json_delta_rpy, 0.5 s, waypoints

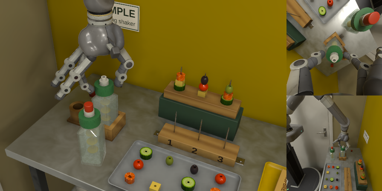R 634 55 1024, 0 0 -100, -79 61 0, 56, tips 0 -41 176, 30 124 157, 0 38 178, -30 124 157. Base. Camera 58 -377 1500, 71 38 -59, 49 -87 2

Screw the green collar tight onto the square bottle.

{"arm": {"position": {"x": -0.4, "y": 0.5, "z": -1.5}, "rotation": {"roll": 0.0, "pitch": -0.1, "yaw": -20.4}, "grip": 0.20, "thumb": {"thumb_x": 0.0, "thumb_y": 28.4, "thumb_z": -8.1}, "index": {"index_x": 0.0, "index_y": -7.7, "index_z": 5.9}, "middle": {"middle_x": 0.0, "middle_y": -42.6, "middle_z": -15.6}, "ring": {"ring_x": 0.0, "ring_y": -7.8, "ring_z": 6.1}}, "base": {"forward": -0.2, "left": 0.0, "turn_left": 0.0}}
